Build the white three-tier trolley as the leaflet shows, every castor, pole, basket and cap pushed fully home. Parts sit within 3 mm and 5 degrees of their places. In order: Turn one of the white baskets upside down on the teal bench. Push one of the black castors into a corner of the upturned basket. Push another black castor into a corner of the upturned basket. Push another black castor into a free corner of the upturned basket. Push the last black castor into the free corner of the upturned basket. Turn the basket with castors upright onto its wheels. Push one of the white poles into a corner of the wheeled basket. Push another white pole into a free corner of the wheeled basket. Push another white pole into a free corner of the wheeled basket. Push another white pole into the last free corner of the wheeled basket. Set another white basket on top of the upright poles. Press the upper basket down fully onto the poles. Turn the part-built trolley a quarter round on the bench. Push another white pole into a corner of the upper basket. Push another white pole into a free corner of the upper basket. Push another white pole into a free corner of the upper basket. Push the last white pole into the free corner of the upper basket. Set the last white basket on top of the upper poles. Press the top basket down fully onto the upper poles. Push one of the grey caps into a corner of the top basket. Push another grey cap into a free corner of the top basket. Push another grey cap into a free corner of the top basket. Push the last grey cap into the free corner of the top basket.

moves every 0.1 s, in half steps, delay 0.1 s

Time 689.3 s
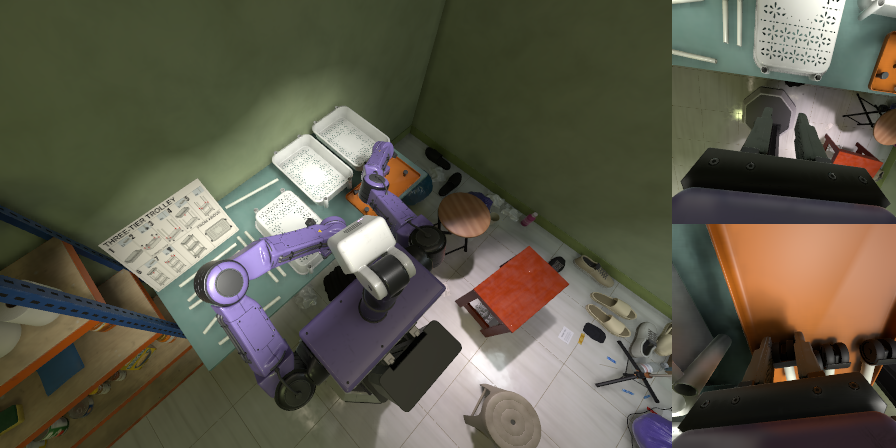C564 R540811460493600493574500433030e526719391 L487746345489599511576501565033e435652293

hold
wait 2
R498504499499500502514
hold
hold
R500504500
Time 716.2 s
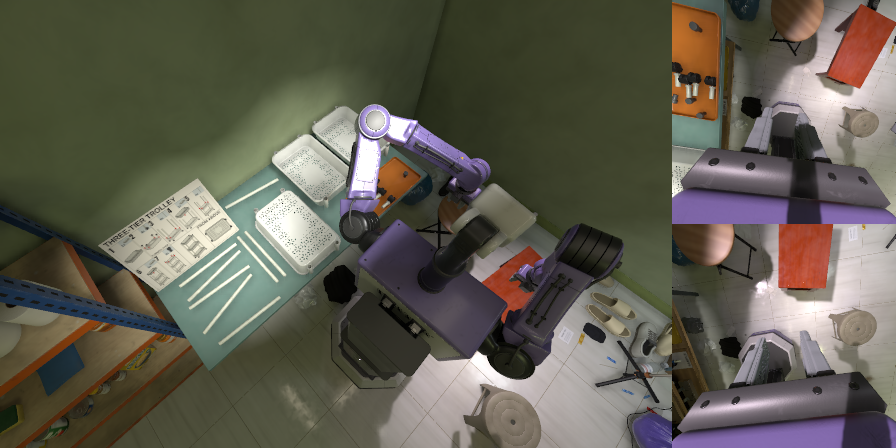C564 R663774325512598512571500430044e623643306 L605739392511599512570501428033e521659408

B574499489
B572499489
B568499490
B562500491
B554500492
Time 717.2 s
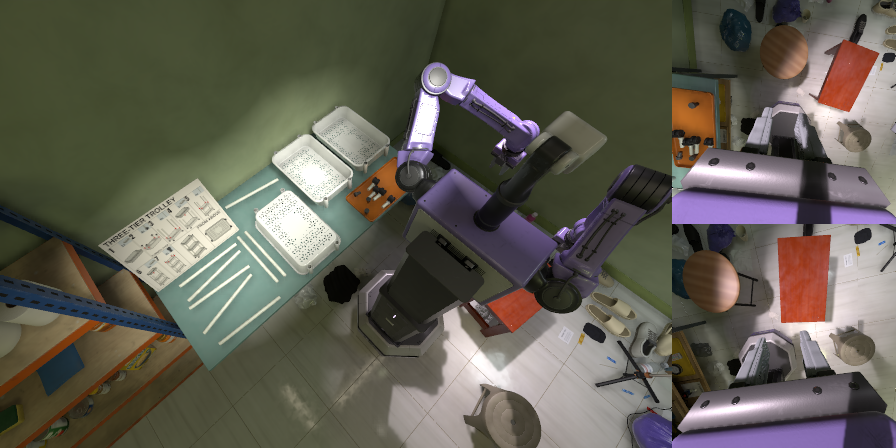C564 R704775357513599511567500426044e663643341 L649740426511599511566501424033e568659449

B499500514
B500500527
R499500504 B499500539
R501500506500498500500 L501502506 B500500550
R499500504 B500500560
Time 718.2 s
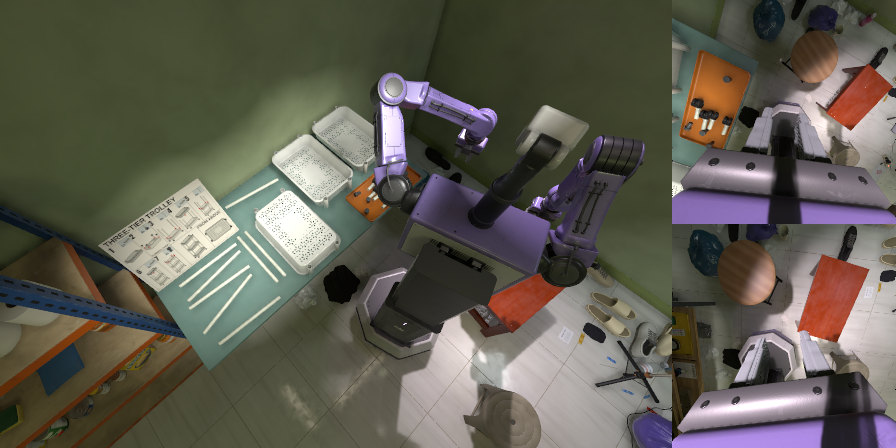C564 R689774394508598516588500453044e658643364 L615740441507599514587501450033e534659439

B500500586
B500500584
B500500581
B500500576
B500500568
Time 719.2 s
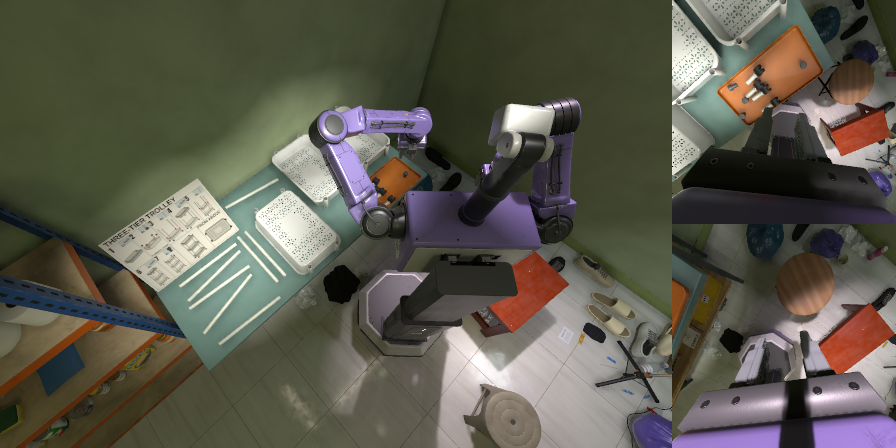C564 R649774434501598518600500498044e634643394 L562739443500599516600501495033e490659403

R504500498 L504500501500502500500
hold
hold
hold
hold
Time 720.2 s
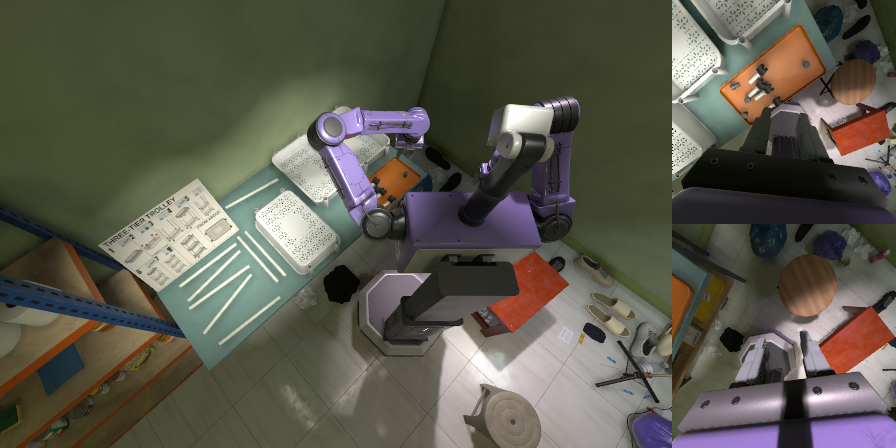C564 R648774434500598518600500499044e633643395 L561740443500599514600501495036e489660401

L483572537473522510500
L482590543468528511500
L480602549464532513500
L479608551464534513500e554586562
L476612552461534514500e561596560
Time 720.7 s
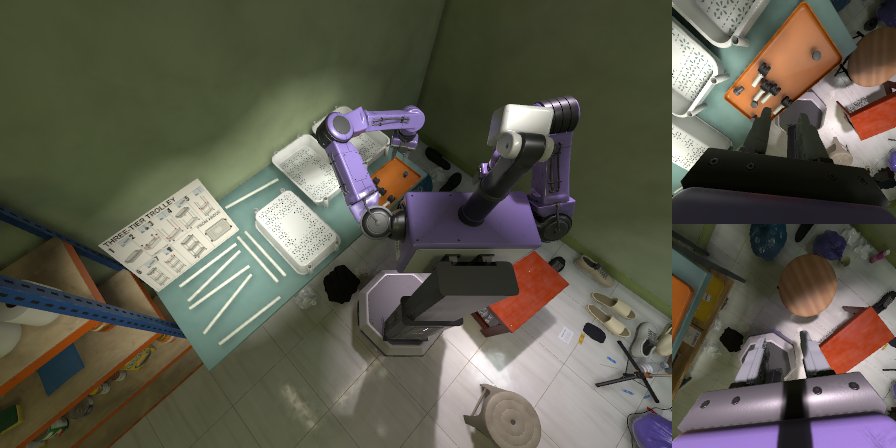C564 R648774434500598518600500499044e633643395 L558752450495600498598505481036e494668409

L474612550461534514500
L470612550461534514500
L470612550464534513500
L468612546464534513500
L466612542464534513500
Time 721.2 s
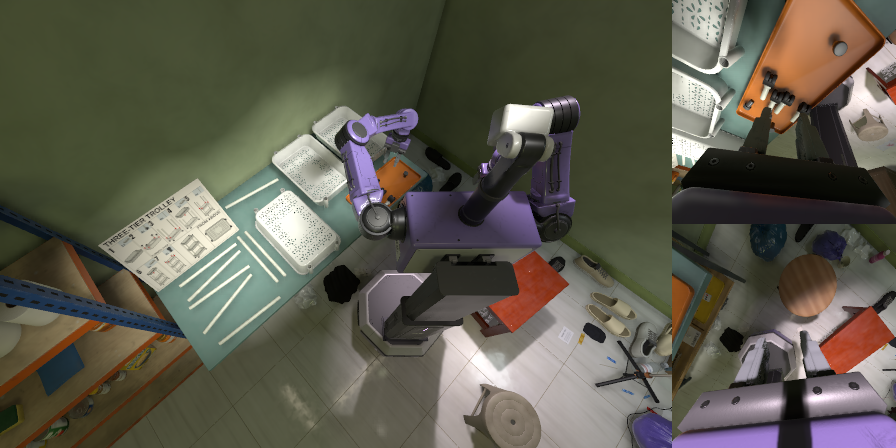C564 R648774434500598518600500499044e633643395 L553775460482595473590505456036e507686420

L465606532466532513500
L468596521469530513500
L473576510479524509500
L479554502485518507500
L487530498492510504500
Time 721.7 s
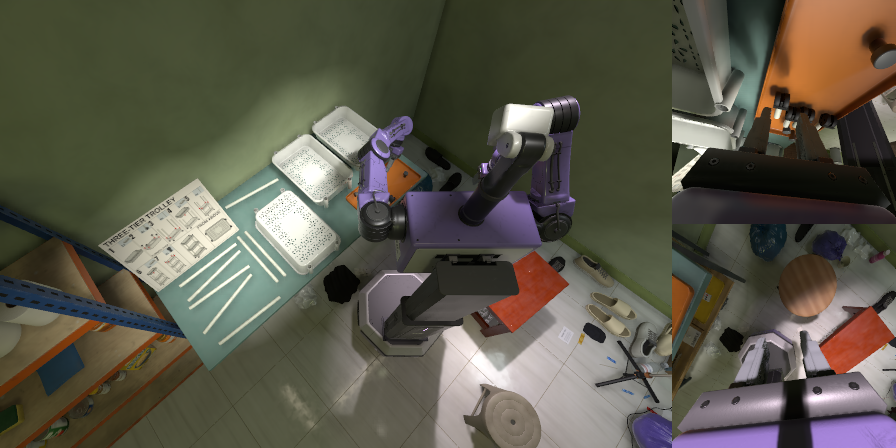C564 R648775434500598518600500499044e633643395 L547794465468585459580500439036e527709421

hold
hold
hold
hold
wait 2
L495512494500500500508
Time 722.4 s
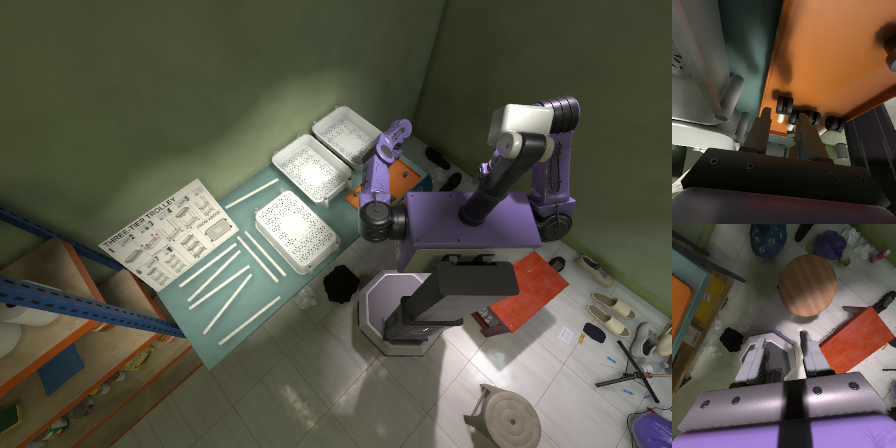C564 R648775434500598518600500499044e633643395 L545796465466584458578500437036e531714420

L491526489
L483546478
L478558472
L476560471
L481552475
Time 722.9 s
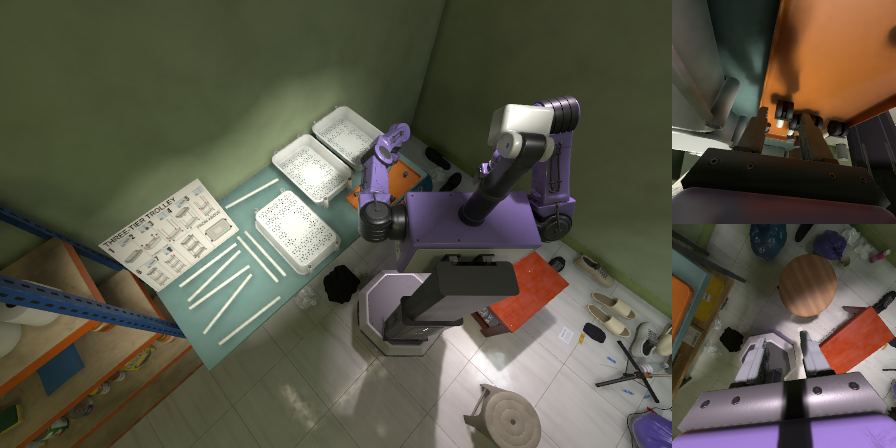C564 R648775434500598518600500499044e633643395 L544802463466584457578500437044e529716420

L484540481
L489532485
L492520490
L496512495
hold
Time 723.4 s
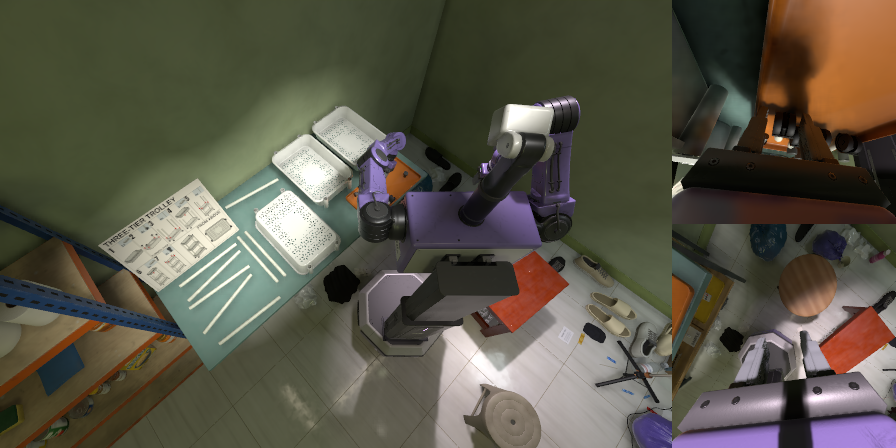C564 R648774434500598518600500499044e633643395 L541809459466584457578500437044e527719419

hold
hold
L498504499500500500460
L498504499500500500460
L500504497500500500470
hold
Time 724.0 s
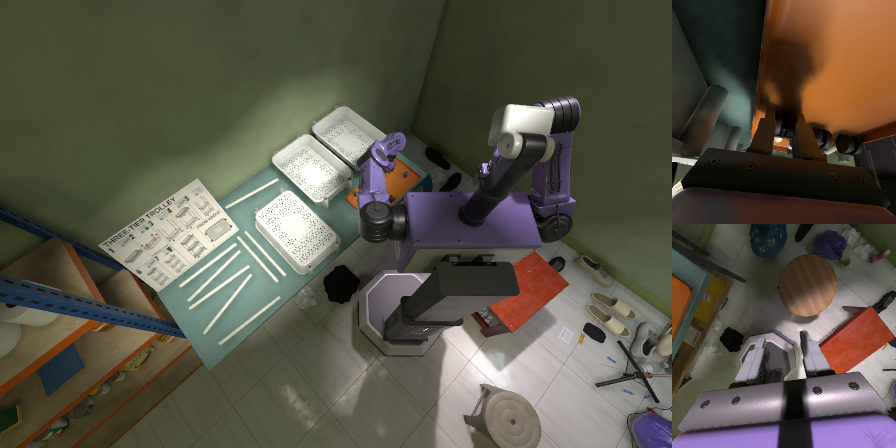C564 R648774434500598518600500499044e633643396 L541809459466584458578500437026e527718419

hold
hold
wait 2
L498500499
L498490499
L500468500500500500500e475476507
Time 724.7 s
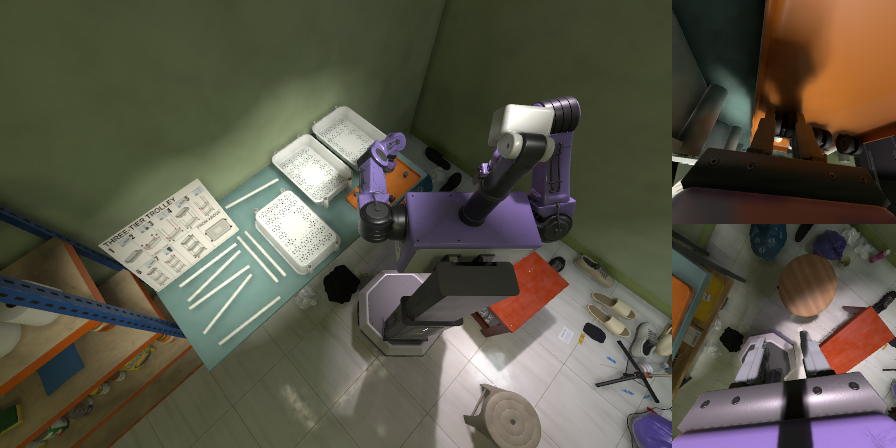C564 R648774434500598518600500499044e633643395 L540809459465584458577500437026e527718419

L499442502
L496420499503498502500
L487410498507494505500
L472420495513488509500
L454434492520482514500
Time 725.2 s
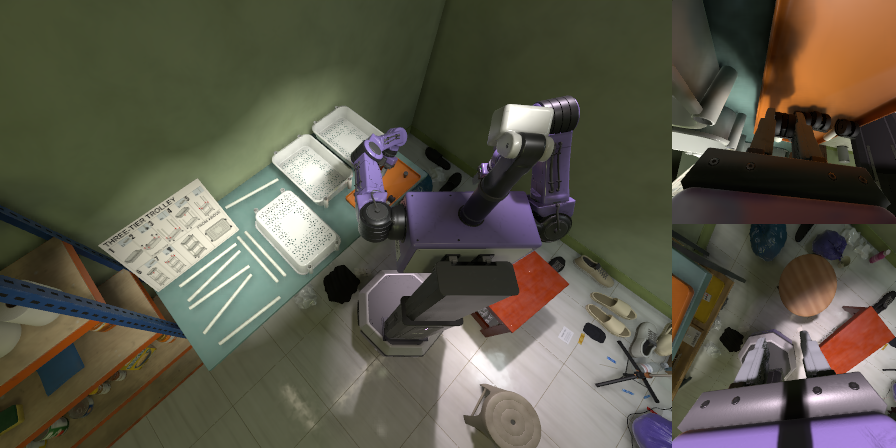C564 R648774434500598518600500499044e633643395 L540802459465584459578501437026e520710421

L435452488526476518500
L423464485529470521500
L412472482534468521500e424438483
L408478481535468523500e425448479
L405480482535468523500e431450476
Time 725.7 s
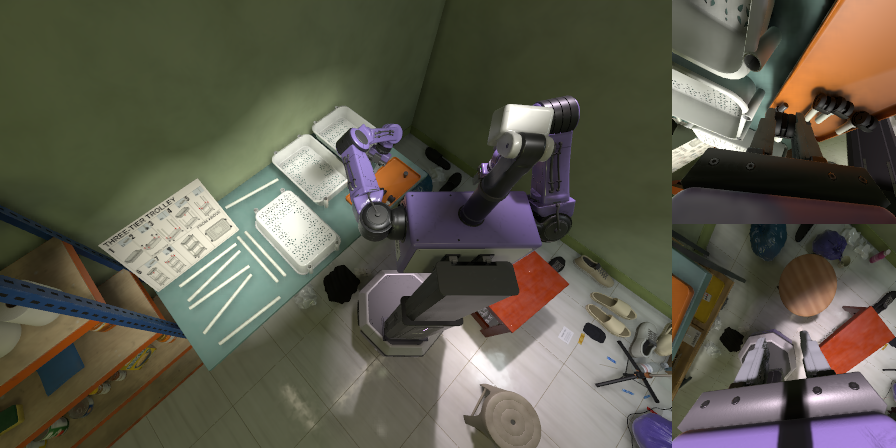C564 R648775434500598518600500499044e633643395 L529790457461586468585520451026e507695420

L405482482534468524500e438454473
L404482484534466524500
L404482484534466524500
L404482484534466524500
L402482482534468524500
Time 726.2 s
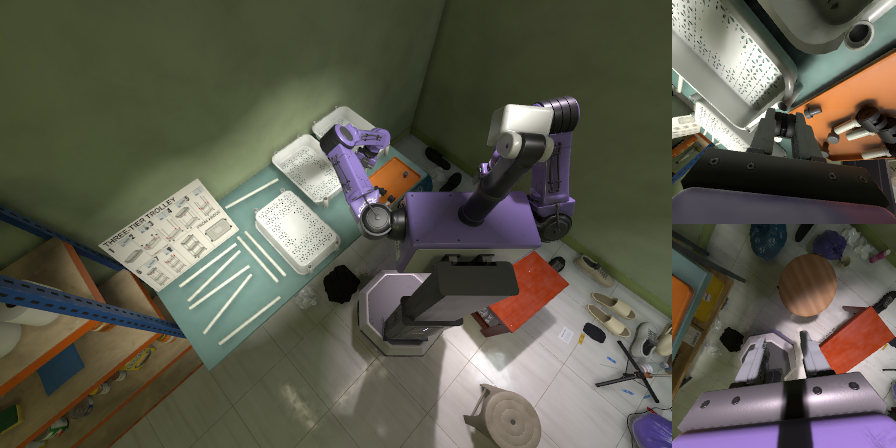C564 R648774434500598518600500499044e633643395 L511787454454586479588542477026e495686415

L403484481536468525500
L403484481536468525500e460470470
L403484481537466524500
L402482482535466523500
L401484481535466523500
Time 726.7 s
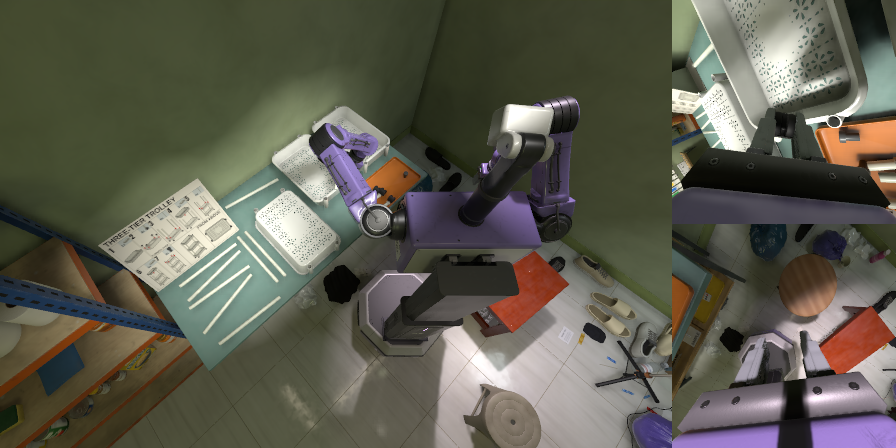C564 R648775434500598518600500499044e633643395 L493784451444582488582557507026e487680410

L401484481534466524500
L402484480534466524500e472482473
L402482480534466524500e472486473
L402482480535466523500e469488471
L402482480535466523500e474490474
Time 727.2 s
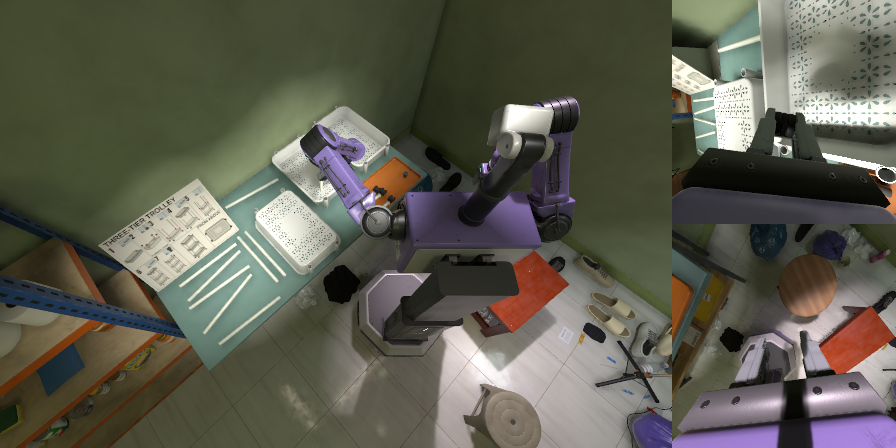C564 R648774434500598518600500499044e633643395 L474781447435575492568563538026e481676405

L402484480535466523500e477492477
L402484480535466523500e479494478
L402484480535466523500e479494478
L402482480535466523500e481498482
L401482477537466524500e481498482
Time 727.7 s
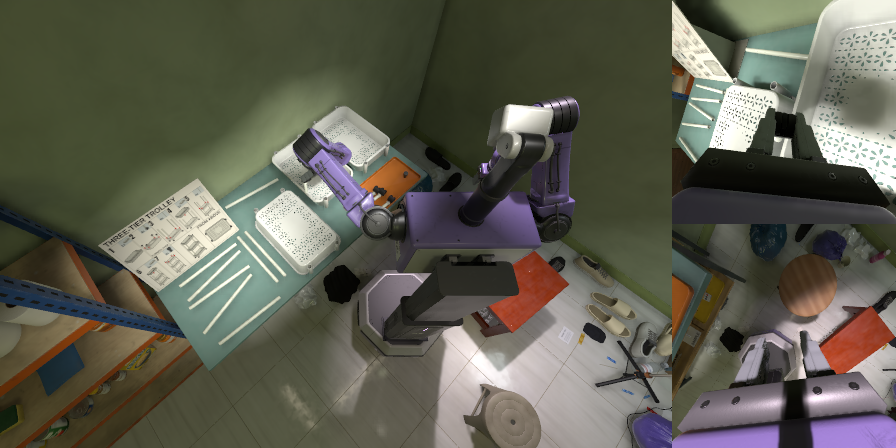C564 R648774434500598518600500499044e633643395 L455778444426567493548559565026e476674400

L401484477537466524500e481500482
L401484477538466522500
L401484477537468521500
L401484477537468521500
L402484475537468521500e483512486
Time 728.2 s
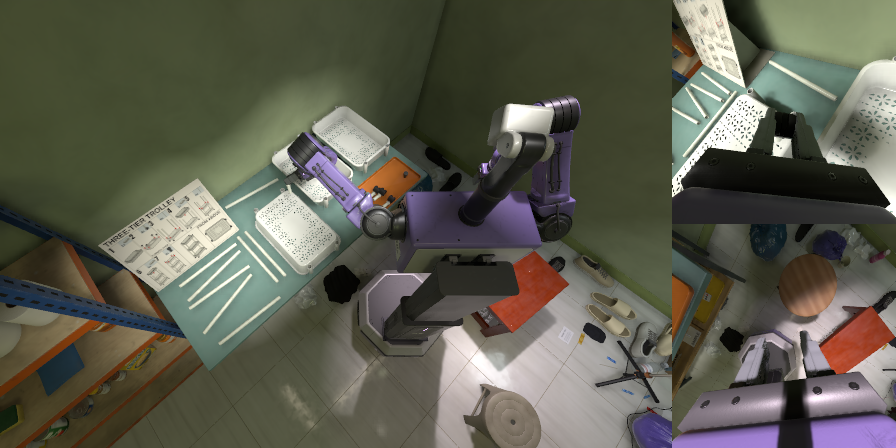C564 R648774434500598518600500499044e633643396 L437775440419558491523545586026e473674396

L402486475538468522500e484516488
L402488475538468522500e482520487
L404490474537468524500e484522491
L405492472535468523500e486526495
L410498471535470523500e488528496
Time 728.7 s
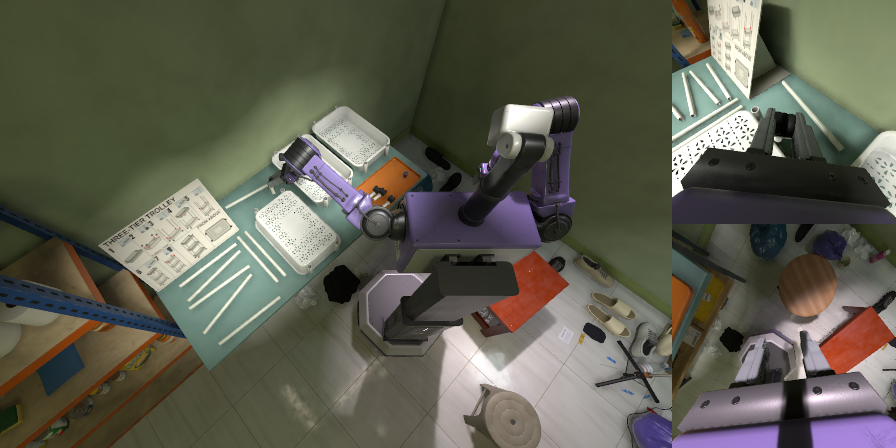C564 R648774434500598518600500499044e633643395 L418772435414549486499524597026e470677394

L418502471532472520500e490530498
L435508474527476517500
L453508479521482512500
L473506486
hold
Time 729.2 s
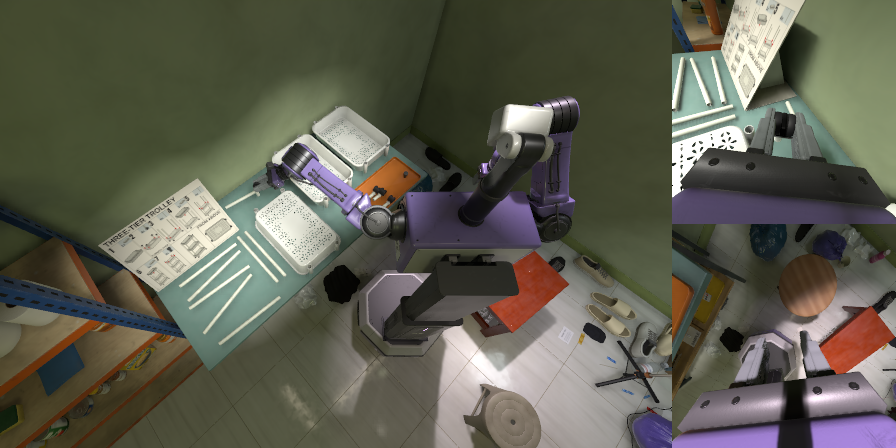C564 R648774434500598518600500499044e633643395 L404773430411541480479503598026e468683394

hold
hold
hold
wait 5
L500502500
hold
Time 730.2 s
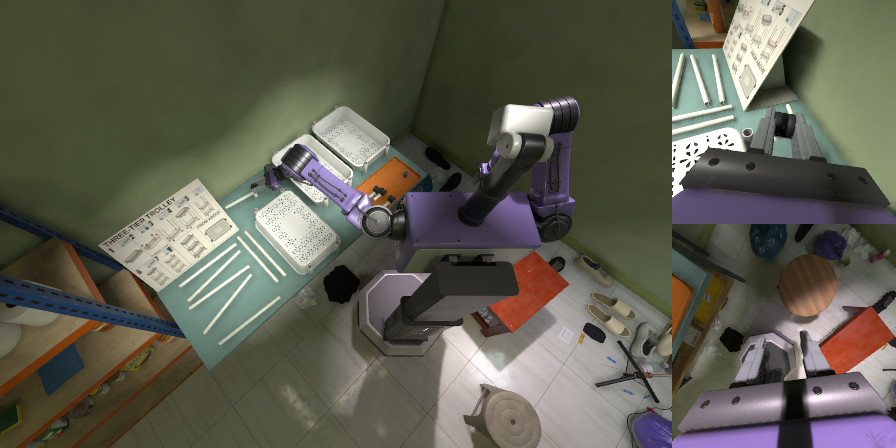C564 R648774434500598518600500499044e633643395 L402773429411540479477500597026e468683394

hold
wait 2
L502502487
L502504472
L501510450
L500512434e480488469
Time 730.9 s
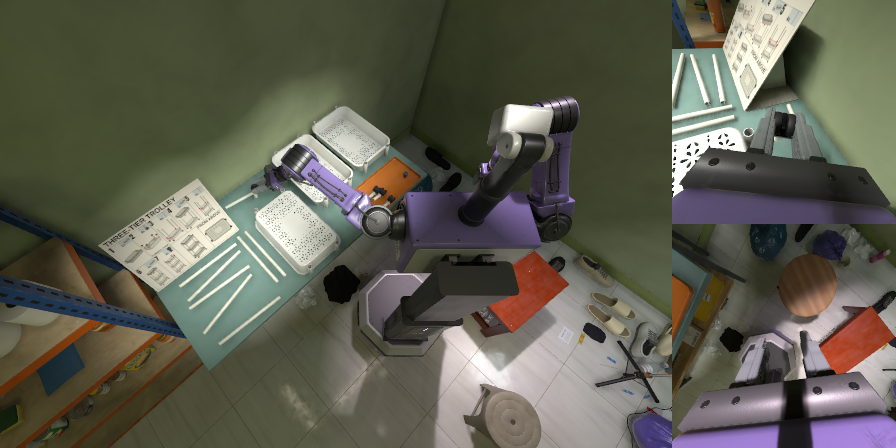C564 R648775434500598518600500499044e633643395 L402774428411540479477500597026e467683393

L499516428
L498514433
L500514448
L500510466
L499510480
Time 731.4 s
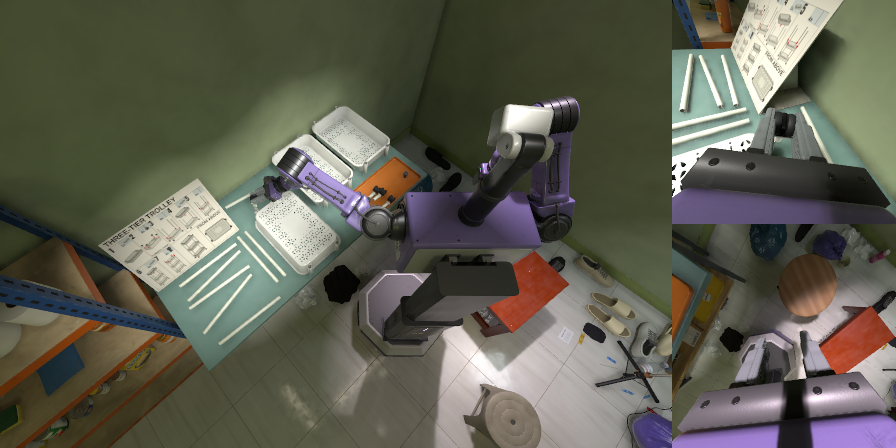C564 R648774434500598518600500499044e633643395 L402776416411541479477500597026e464681388

L500508490
L499512494
L500516497
L501518498
L501518498
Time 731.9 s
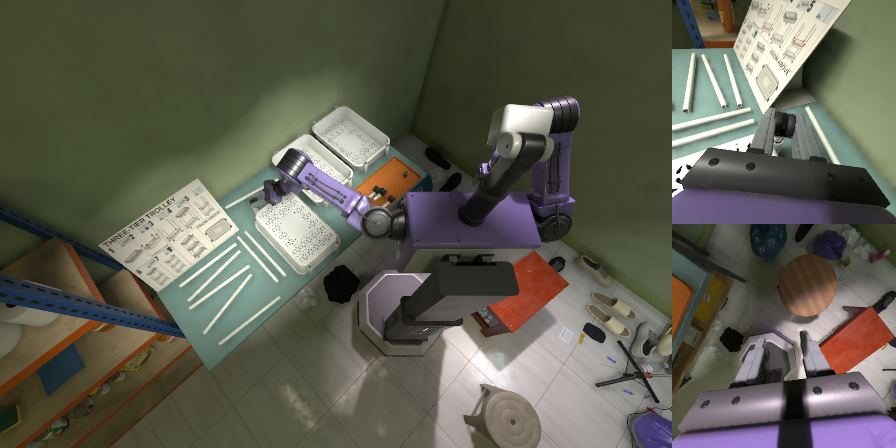C564 R648774434500598518600500499044e633643395 L402778414411540479477500597026e464682388

hold
hold
hold
hold
L498506499e492496487
L497498498e491488481
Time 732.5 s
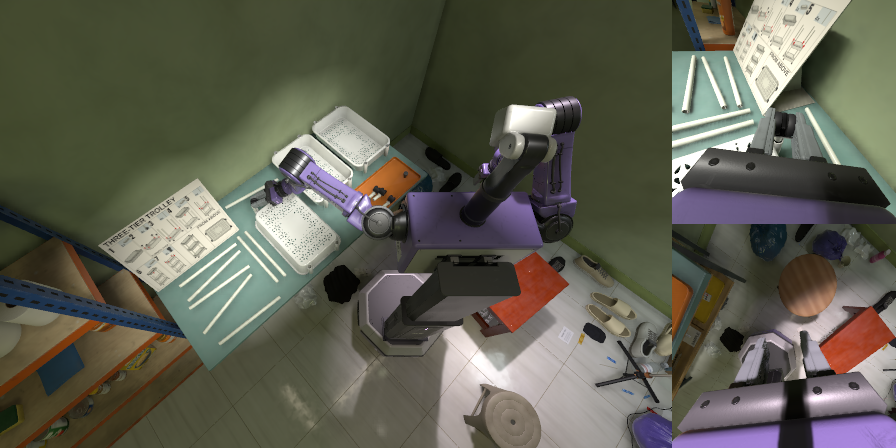C564 R649775434500598518600500499044e633643395 L402778414410538479478500597026e465683390

L497488498
L498480499
L500478500
L503482500
hold
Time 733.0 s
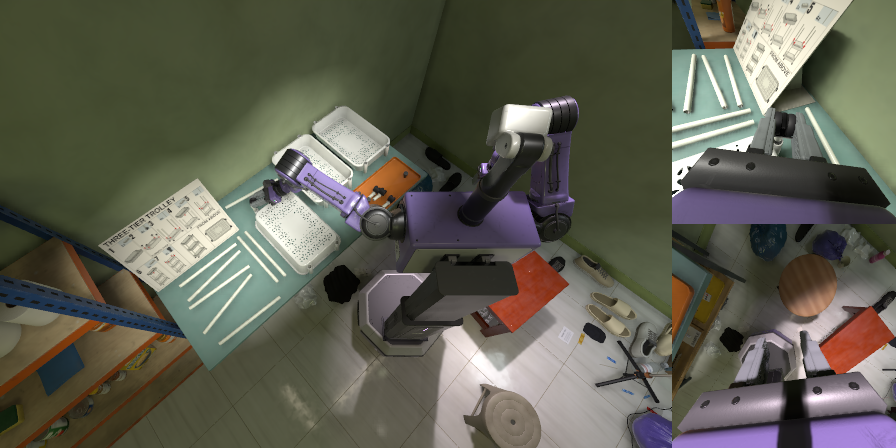C564 R648774434500598518600500499044e633643395 L401777413411541479477500597026e464680387

hold
hold
hold
hold
hold
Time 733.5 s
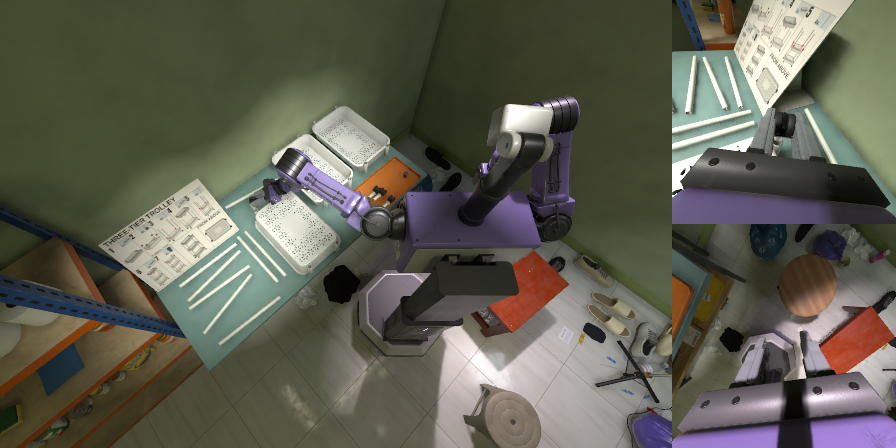C564 R648774434500598518600500499044e633643395 L402776413411541479477500597026e464680387

L500502500
L499506502
L497508500
L499510502
L500514500
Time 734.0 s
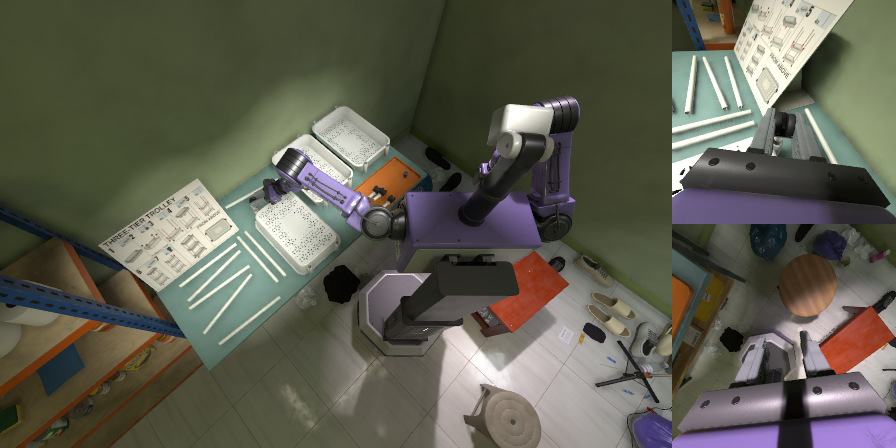C564 R648774434500598518600500499044e633643395 L402776414411540479477500597026e464680387

L500518500
L500518500
L500516500
hold
hold
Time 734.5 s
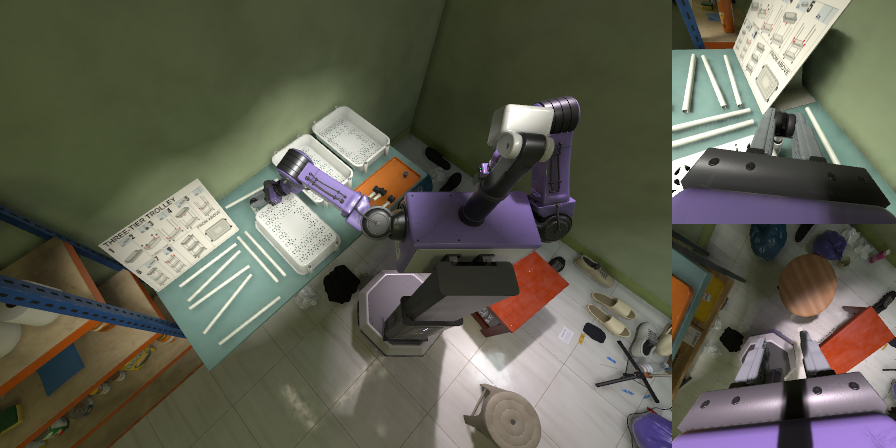C564 R648774434500598518600500499044e633643395 L401778414411539479477500597026e464682389

hold
hold
L498502499e492496487
L498494499
L498484499
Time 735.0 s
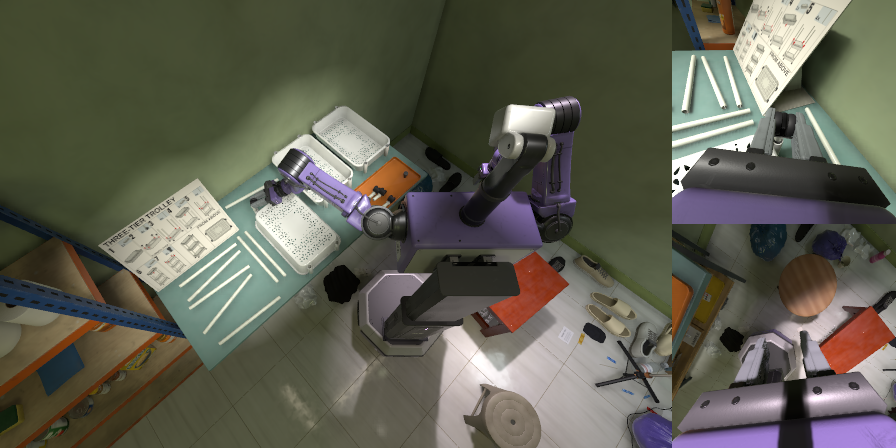C564 R649775434500598518600500499044e633643395 L402778414410538479477500597026e464683389

L501476498
L503474500
hold
hold
hold
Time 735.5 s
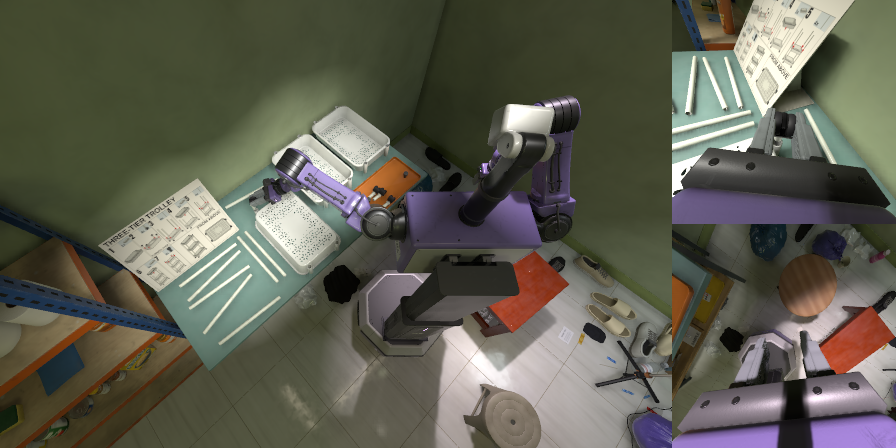C564 R648774434500598518600500499044e633643396 L402775413411541479477500597026e464679387

hold
hold
hold
hold
L500502500
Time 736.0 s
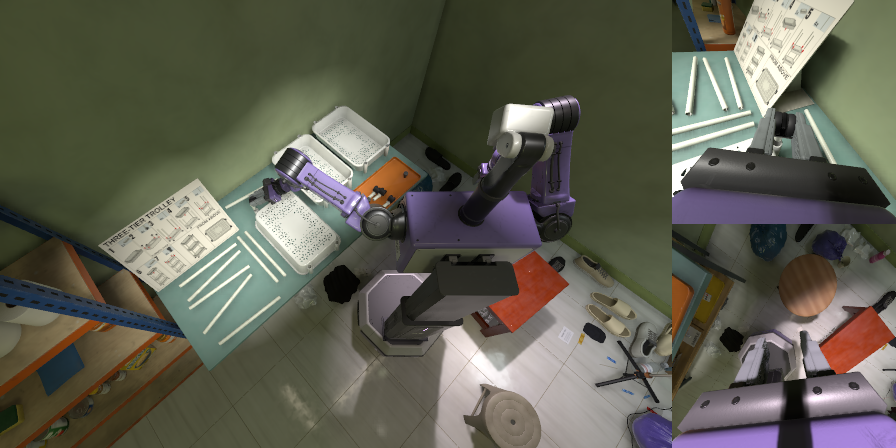C564 R648774434500598518600500499044e633643396 L402775413411540479477500597026e464679387

L500506500
L500510500
L503510500
L503510500
L502510501
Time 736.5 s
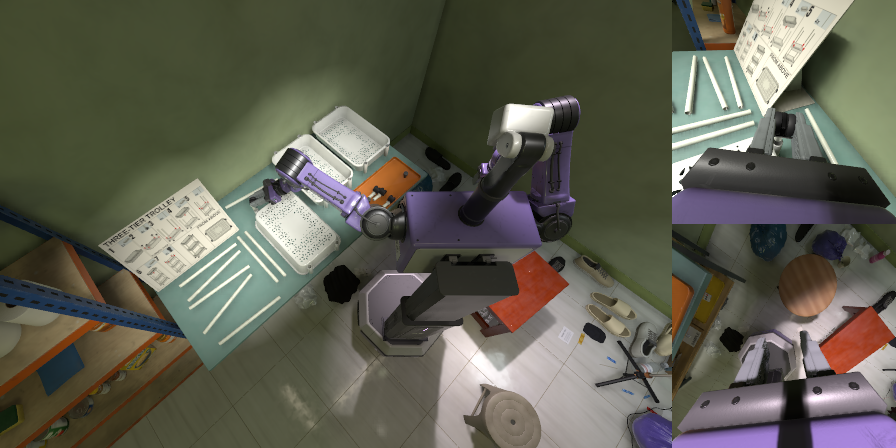C564 R648774434500598518600500499044e633643396 L402776413411540479477500597026e464680387

L500514500
L500516500
L500516500e497514500
L500514500
hold
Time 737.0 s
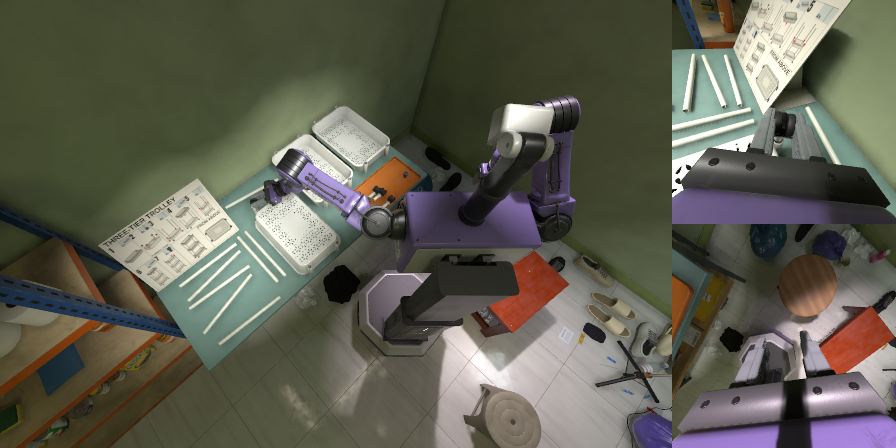C564 R648774434500598518600500499044e633643396 L402778414411540479477501597026e464682388

hold
hold
hold
L500500500
L500490500
L500482500
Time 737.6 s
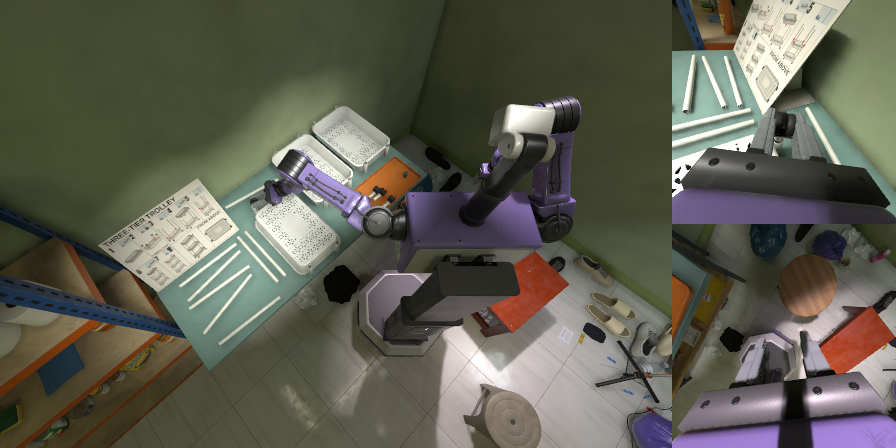C564 R649775434500598518600500499044e633643396 L402778414410539479477500597026e464683388

L498472499
L501474498
hold
hold
hold
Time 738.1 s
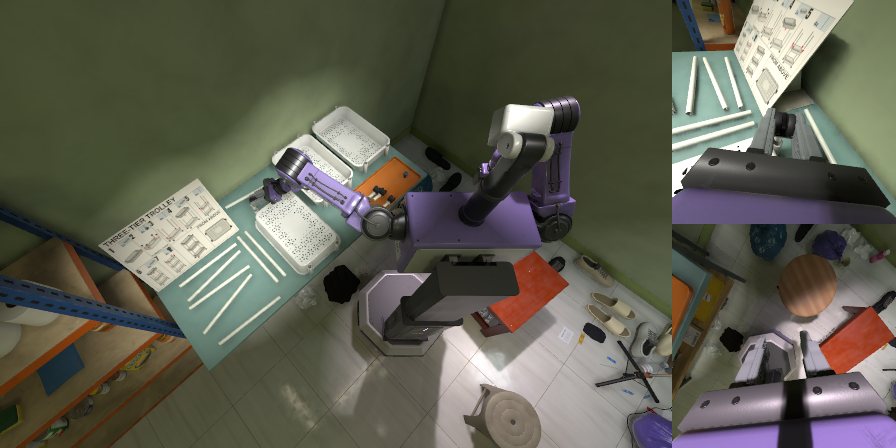C564 R648774434500598518600500499044e633643395 L402775413411541479477500597026e464679387

hold
hold
hold
L498502499
L497506500
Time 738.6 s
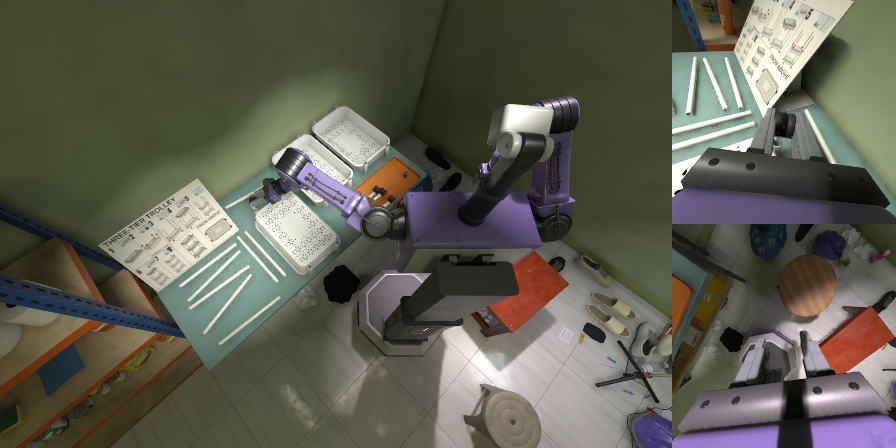C564 R648774434500598518600500499044e633643395 L402775413411540479477500597026e464679387

L496510499
L496512499e495512497
L498512499
L500510500
L500512500
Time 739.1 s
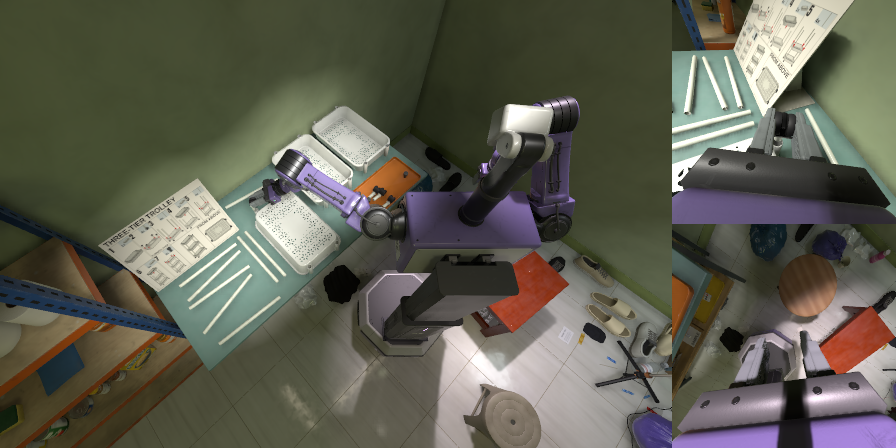C564 R648774434500598518600500499044e633643395 L401777413411540479477500597026e463680387

L500516500
L500516500
L500514500
L502510501
hold
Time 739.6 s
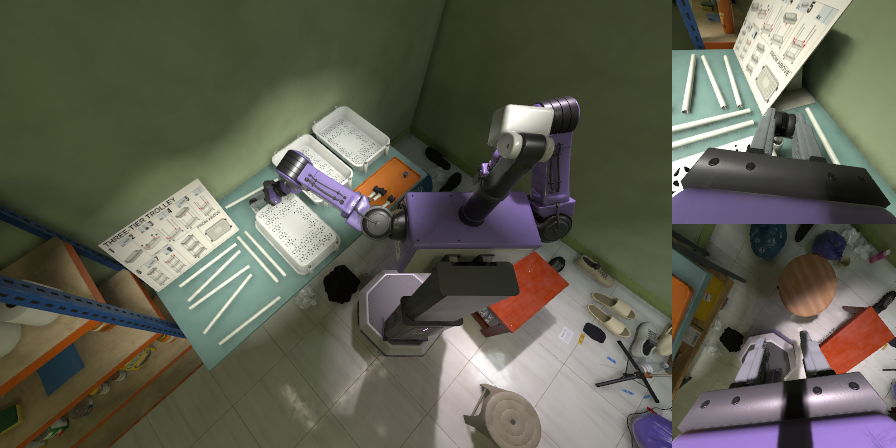C564 R649774434500598518600500499044e633643395 L401778413410539479477500597026e464683388

L500510500
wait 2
L500500500
L498492499
L500482500
L500474500e495476482
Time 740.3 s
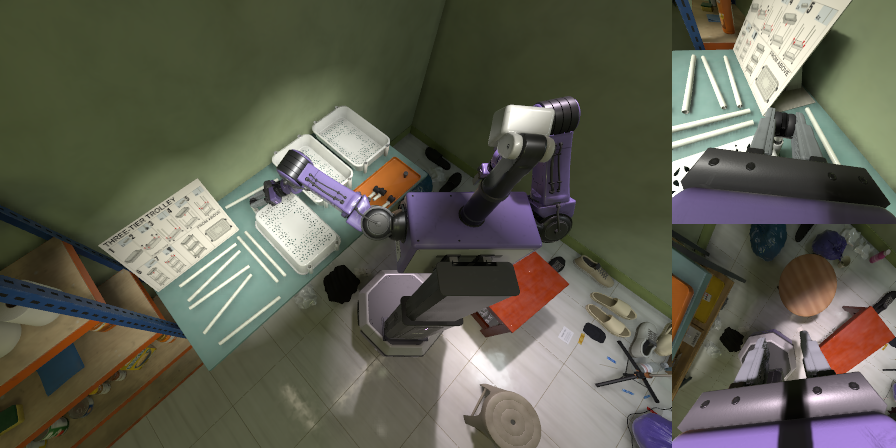C564 R648775434500598518600500499044e633643395 L401778413411540479477500597026e464683388

L501474498
hold
hold
hold
hold
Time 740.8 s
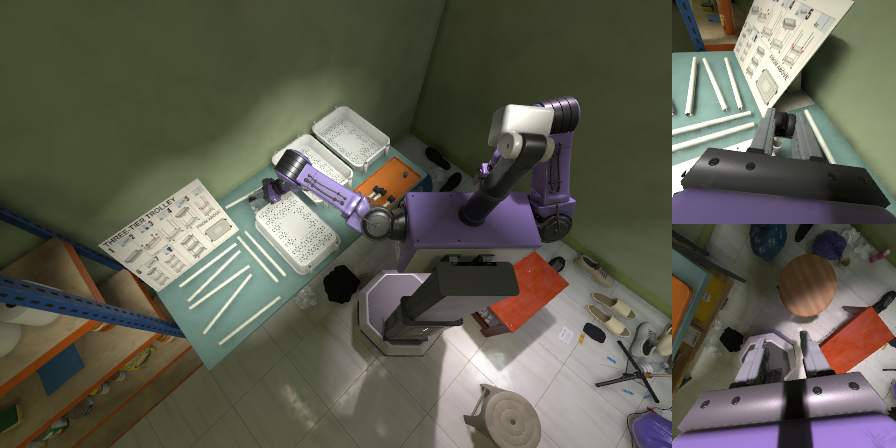C564 R649774434500598518600500499044e633643395 L401775413411540479477500597026e463679386

hold
hold
L502502501
L503506502
L502510504
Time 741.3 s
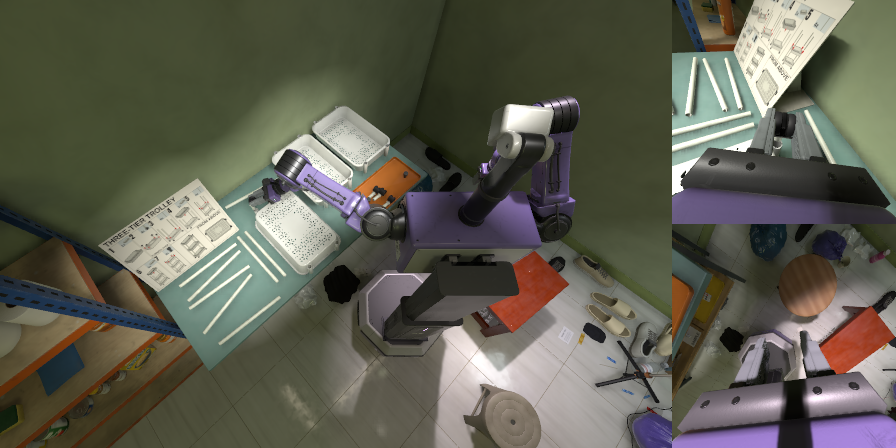C564 R648774434500598518600500499044e633643395 L401775413411540479477500597026e463679386

L502510504
L502510501
L502510501
L500514500
L500516500
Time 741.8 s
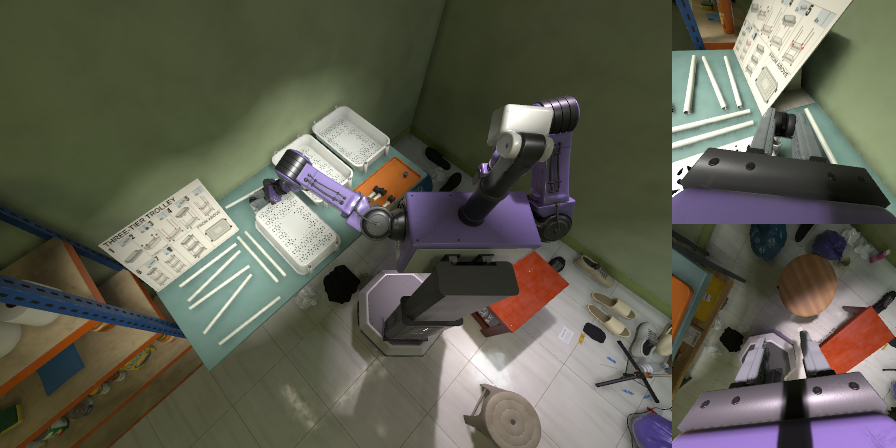C564 R648774434500598518600500499044e633643395 L401777414411540479477500597026e463681387

L500516500
L502514501
hold
hold
hold
